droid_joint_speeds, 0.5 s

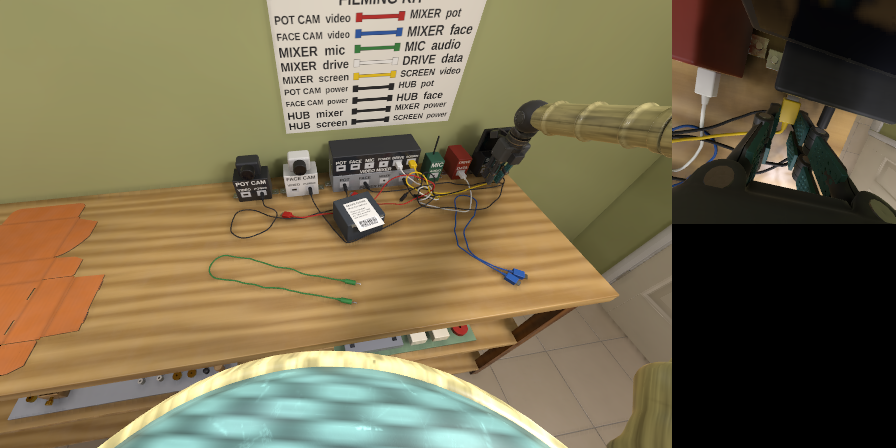R joints 109 45 45 69 -65 -60 1, 915 -503 41, 13 2 -99, 20 -98 1, 20. Torso joints 689. Base. Head 3 48. Camera 127 4 636, 67 3 -74, 5 -100 0

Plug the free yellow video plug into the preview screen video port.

[-0.02, -0.02, 0.01, -0.04, 0.02, -0.01, -0.02, 1.00, 0.000, 0.000, 0.000, -0.002, 0.00, 0.00]
